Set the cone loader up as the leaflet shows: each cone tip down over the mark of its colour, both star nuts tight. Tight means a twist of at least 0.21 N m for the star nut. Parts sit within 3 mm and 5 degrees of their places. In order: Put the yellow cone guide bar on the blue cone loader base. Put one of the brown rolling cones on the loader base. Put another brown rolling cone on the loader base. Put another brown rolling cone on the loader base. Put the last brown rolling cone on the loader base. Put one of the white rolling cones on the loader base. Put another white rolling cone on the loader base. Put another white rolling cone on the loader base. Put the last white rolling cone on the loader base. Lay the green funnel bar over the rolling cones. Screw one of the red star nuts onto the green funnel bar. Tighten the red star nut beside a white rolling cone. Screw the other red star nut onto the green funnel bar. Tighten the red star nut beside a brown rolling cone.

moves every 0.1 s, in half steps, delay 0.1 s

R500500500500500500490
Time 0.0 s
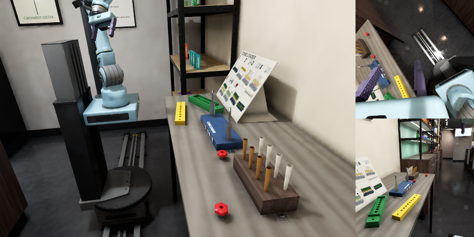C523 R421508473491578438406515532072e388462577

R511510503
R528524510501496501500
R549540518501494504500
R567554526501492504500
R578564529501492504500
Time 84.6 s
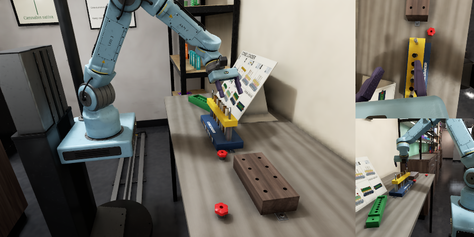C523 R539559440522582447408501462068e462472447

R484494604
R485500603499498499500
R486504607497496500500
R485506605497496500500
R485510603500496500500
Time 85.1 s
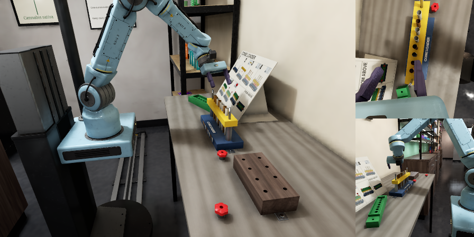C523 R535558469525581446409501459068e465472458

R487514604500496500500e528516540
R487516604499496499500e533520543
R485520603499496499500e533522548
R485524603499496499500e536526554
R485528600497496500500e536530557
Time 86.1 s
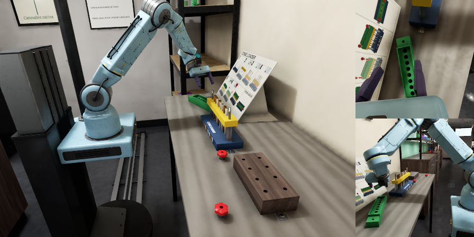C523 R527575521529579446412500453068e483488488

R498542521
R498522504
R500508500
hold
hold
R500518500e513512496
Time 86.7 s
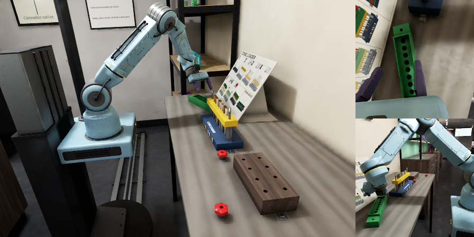C523 R527581523530579446412501452068e486492491

R503538500
R506552500
R503556503
R501550501
R504538502
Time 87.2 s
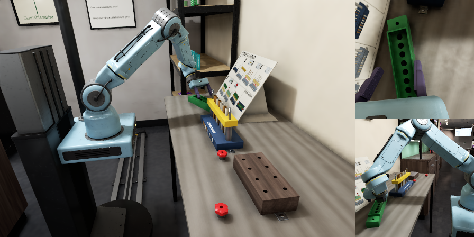C523 R527592524530579446412500452068e492500493

R504526502
R506522503
R504512502
hold
hold
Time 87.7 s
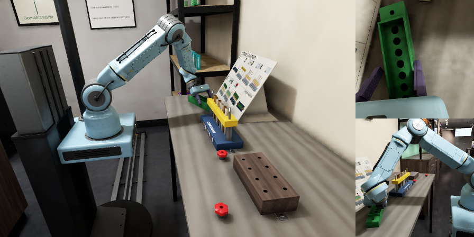C523 R528598524530579446412500452068e494503495

R500500500500500500460
R500500500500500500460
R500500500500500500460
R500500500500500500460
R500500500500500500490
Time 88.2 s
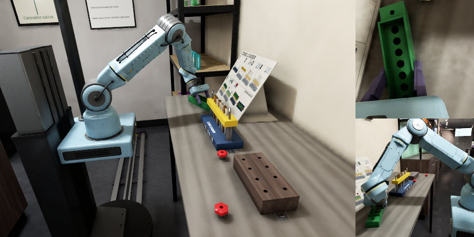C523 R528598524530579446412500452052e494503495

R500500500500500500490
R500500500500500500490
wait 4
R500478500
R500452500e484472485
R499422496501502499500e473454476
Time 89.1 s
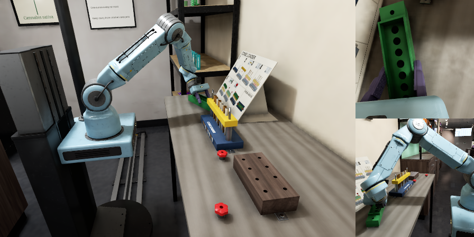C523 R528594524530579446412500452052e492500493

R499404490e460444474
R501394480500504500500e453438469
R501396469500506500500e452440465
R502404455500506500500
R503410441500508500500
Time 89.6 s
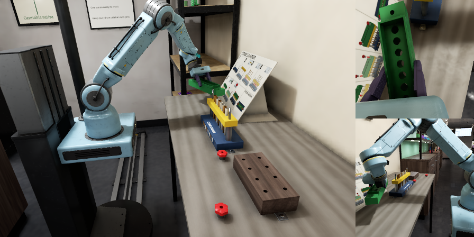C523 R529568517528579445411500455052e480485484

R504422427500512500500
R505432417500514500500
R506444408499514499500
R506452405499514499500e463472450
R508464401500514500500
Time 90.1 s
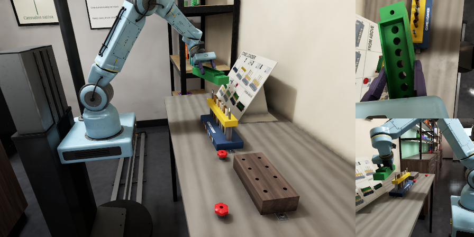C523 R530550494521579442406500466052e468474471

R508474398500514500500
R505482395499516499500
R506490394499516499500
R508500393500516500500
R508510398500514500500e496500460
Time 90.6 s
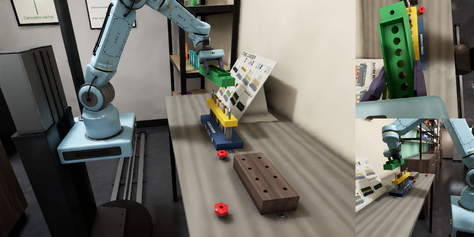C523 R532547466512579440402500480052e462470461

R504522407499514499500
R504534421499512499500
R504536451
R502532479500504500500
R500518497
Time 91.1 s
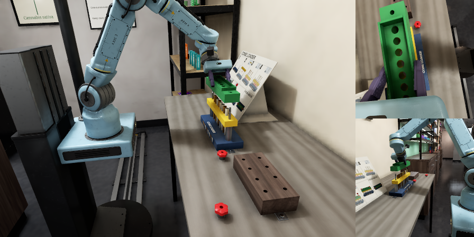C523 R533555448507579439401500489052e465473454

hold
hold
R500498500
hold
R500504500500498497500
R501508501
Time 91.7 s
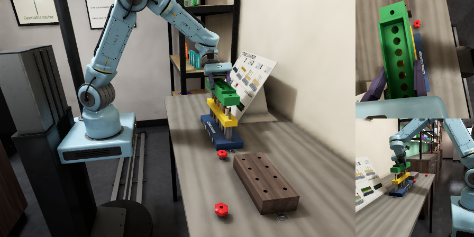C523 R533556448507579439401500489052e465473454

R501508501
R500508500
R500508500
R500510500
R500510500
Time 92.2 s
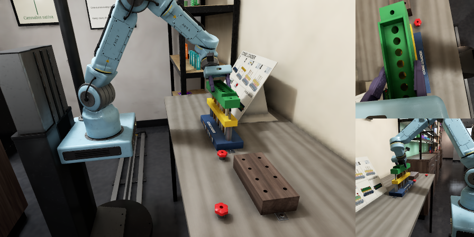C523 R534559448508579439401501488052e467474454

R500508500
R500504503
hold
R500498500
hold
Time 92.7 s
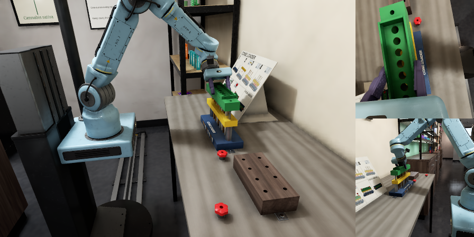C523 R534561449508579439401501488052e467474454

R500498500
hold
R500506500
R500520500
R500532500
R500534500
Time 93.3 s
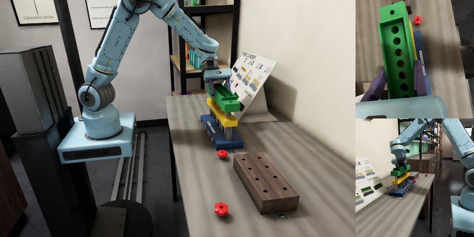C523 R534564448508579439401501488052e470476453

R500528500
R500522500
R500514500500498500516
hold
R501500501500500500500
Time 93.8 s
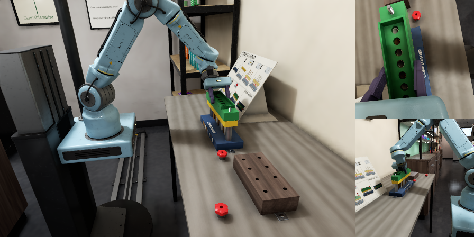C523 R533570448508579439401501488059e473478453

hold
hold
hold
R497488500e492494494
R494472500e480488496
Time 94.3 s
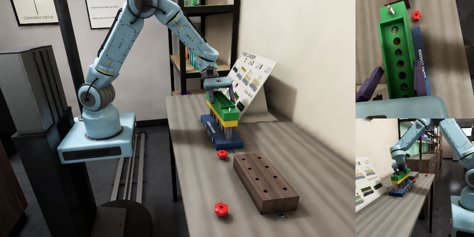C523 R533569448508579439401501488068e472477452

R493454498e470480503
R496446498500500500478e466478504
R498450486506502500500
R496462469513504502500
R494476446522504504500
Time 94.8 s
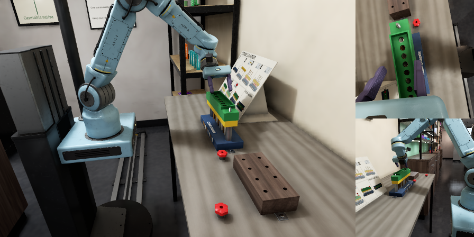C523 R532557445507581442401501489048e463472451

R493488430530506503500
R492500420535508503500
R491512419535508503500
R491522419535508503500
R491532419534508502500e491522422
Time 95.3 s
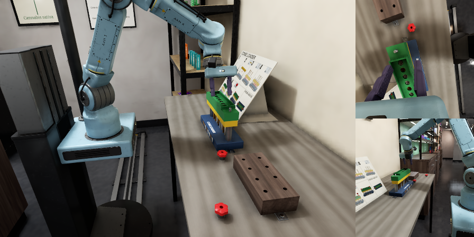C523 R530558425501595469400500496046e457472437

R492544420534506502500
R494556422534506502500
R496572433530506500500
R495582450523506498500
R497590467514504498500
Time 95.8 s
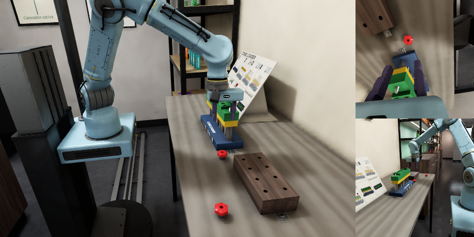C523 R529574406500600497400500502046e458483415

R498586483507502499500
R500570494503500500500
R500546497
R500522500
hold
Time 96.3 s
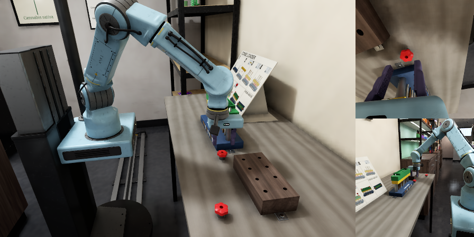C523 R528590404500600500400500503046e462491409

hold
R500500503500508500500
R503502506500516500500
R504502507500526500500
R504504507500532500500
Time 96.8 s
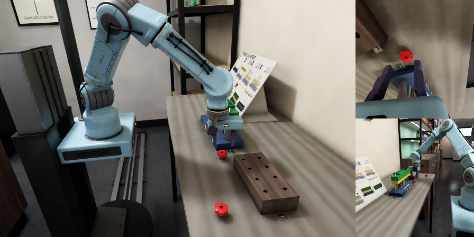C523 R529591405500600500401500514046e463490410

R503508506500528500500
R504514507500520500500
R504526504500512500500
R504538502e516522488
R506536497e515524487
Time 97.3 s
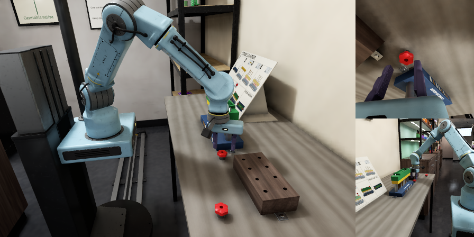C523 R530596406500600501405500531046e467493410

R506526497e513516494
R504514499e509508498
Re501502499
hold
R500500500500500500460
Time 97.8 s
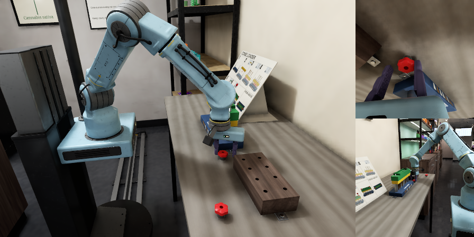C523 R531600406500600501405500530046e469495409

R500500500500500500460
R500500500500500500460
R500500500500500500462
hold
hold
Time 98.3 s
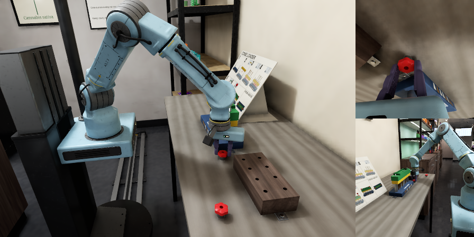C523 R531600406500600501405500530030e469495409

hold
hold
R500476500
R500450500
R499422501
R500408503500498500500
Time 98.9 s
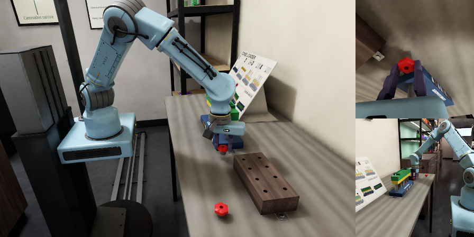C523 R531590406501600500405500530030e465490411

R503396506500484500500
R508396512500466500500
R516406523500440503500e480480513
R523418531500418503500
R527434532501406501500
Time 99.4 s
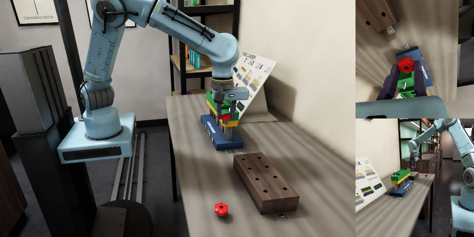C523 R534564410500600500401500488030e458483417

R527452535501404501500
R527470535500406500500
R524482532500412500500
R519492524500432500500
R513500515500456500500
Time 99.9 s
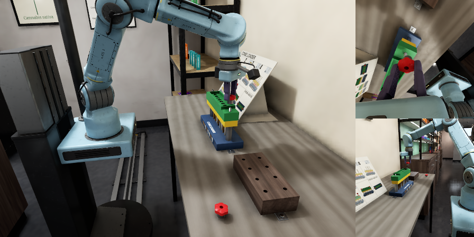C523 R540556419501600500440500420030e461484417

R505500509501478501500e506508492
hold
R500502500500500500500
R500502500
hold
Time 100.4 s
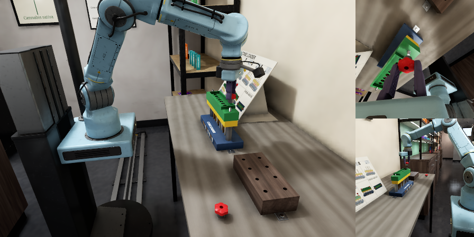C523 R541556420500600500449500414030e462485416

R500504500
R500508503
R498510504
R498512504
R499512501
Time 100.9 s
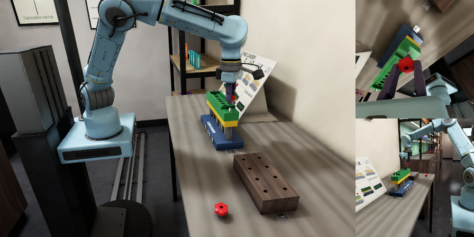C523 R541558420500600500449500414030e462485416

R500510500
R500510500
R500512500
R500512500
R500512500
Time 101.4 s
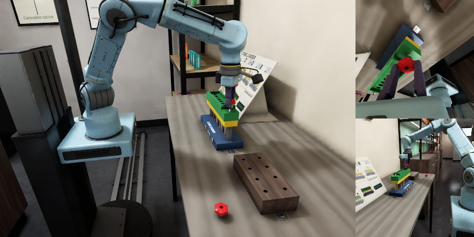C523 R541561420501600500448500414030e463486415

R500512503500498500500
R501514501
R500512503
R500510503
hold
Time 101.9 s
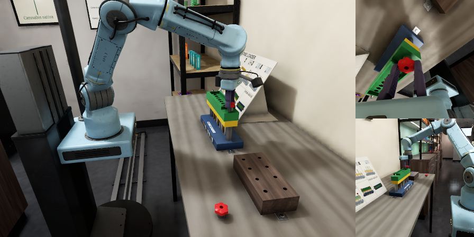C523 R541563420501600500449500414030e463487414

hold
R498506504500530500500
R496502504500560500500
R494502508500582500500
R495502510500594500500
R498502513499600499500e502486523
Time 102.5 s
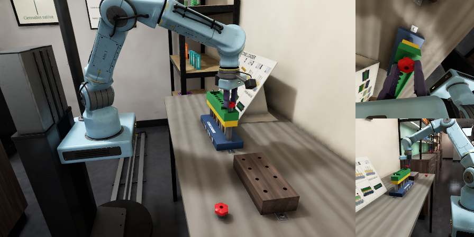C523 R539563421500600500416500446030e463484419

R501502513499604499500
R504502513500604497500
R505502512500606497500
R508500512500604497500
R511500509499606499500
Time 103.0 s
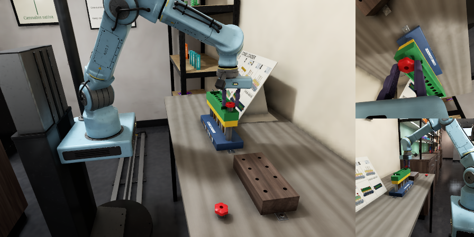C523 R540564425500600500408500540030e465481427

R512500508499604499500
R513500505497608497500
R515500502497608497500e512498525
R516500499497608497500
R516500497499608499500
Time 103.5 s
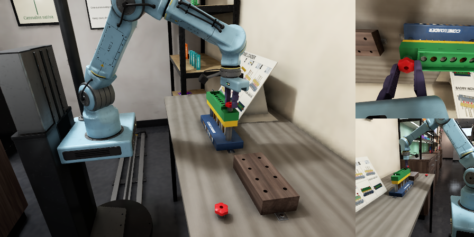C523 R543564427500600501484499599030e469480434

R514500495499612499500
R513500491499614499500
R510498488499614499500
R509498486499616499500
R505498485499616499500e512502519
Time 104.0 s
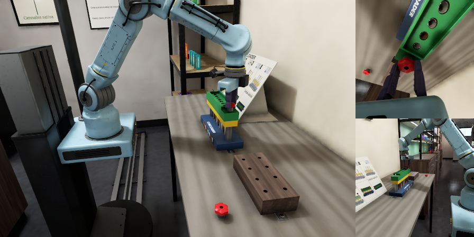C523 R546564425500600501579499562030e473481441

R502498485497614500500e508502517
R499498484497616500500
R495498486499614499500
R494498487499614499500
R489498488499614499500
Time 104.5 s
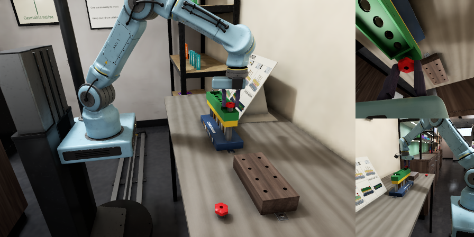C523 R546564421500600500592500460030e475481446

R488498492499616499500
R486498494499616499500
R485498498499614499500
R484498501499614499500e499494525
R487498504499600499500
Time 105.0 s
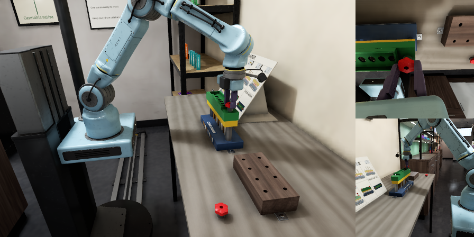C523 R543564419500600500508500400030e476480454

R490498504499582499500
R493498504499560499500
R496498504500542500516
R497498503500522500500
hold
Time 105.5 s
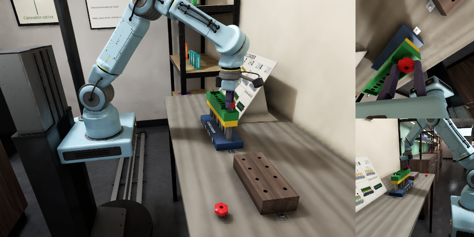C523 R541564419500600500450500414035e476480458

hold
R501500501500496500500
R500500497500484500500
R500500492500468500500
R506500486500444500500
